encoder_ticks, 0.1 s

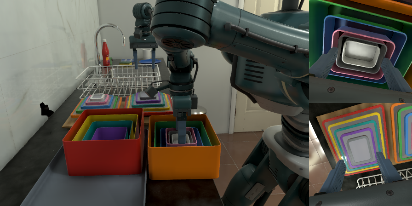R joints 111 70 -94 107 -79 103 -52, 410 -348 215, 1 0 -100, 100 0 1, 58. L joints 111 14 -112 121 -80 66 98, 307 13 85, 0 0 -100, -5 -100 0, 83. Torso joints 395. Base. Camera 390 679 415, -1 -94 -33, -100 3 -3
3308,2844,979,3270,1151,3214,1462,58,3308,2210,777,3421,1139,2804,3162,83,395,0,0,2048

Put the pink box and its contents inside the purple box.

3308,2844,979,3270,1150,3214,1462,58,3364,2231,830,3410,1226,2851,3120,86,395,0,0,2048
